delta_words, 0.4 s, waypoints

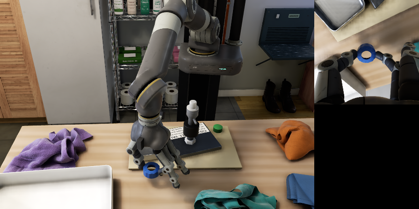R -13 678 693, 3 100 0, 90 -3 -43, 44, tips 0 -35 175, 30 101 174, 0 32 178, -30 95 176. Camera 749, 0 54 84, 100 -1 0

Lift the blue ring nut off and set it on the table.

R left 3 down 46 near 5 tipnear 1 close 15t500531489i500506496m500455480r500500500
